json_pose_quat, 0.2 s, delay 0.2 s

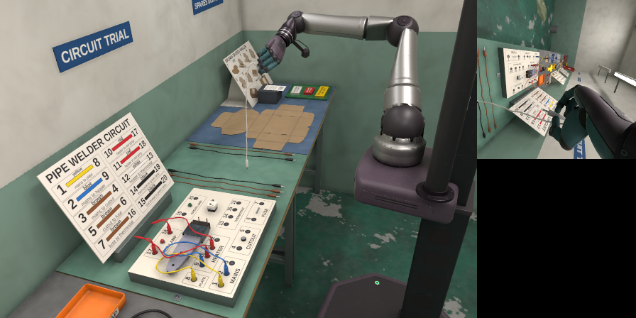R 555 -55 1189, 68 45 -57, -55 84 1, 0, tips 17 35 106, 19 55 108, 7 44 67, -10 42 59, -22 40 53. Base. Camera -59 1083 1591, 46 -73 -50, -86 -50 -7
{"arm": {"position": [0.555, -0.055, 1.189], "rotation": [0.441, -0.253, 0.850, 0.135], "gripper": 0.000, "thumb": [0.017, 0.035, 0.106], "index": [0.019, 0.055, 0.108], "middle": [0.007, 0.044, 0.067], "ring": [-0.010, 0.042, 0.059], "little": [-0.022, 0.040, 0.053]}, "base": [0.000, 0.000, 0.000]}

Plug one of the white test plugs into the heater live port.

{"arm": {"thumb": [0.018, 0.038, 0.105], "index": [0.019, 0.052, 0.107], "middle": [0.007, 0.044, 0.066], "little": [-0.021, 0.041, 0.053]}}
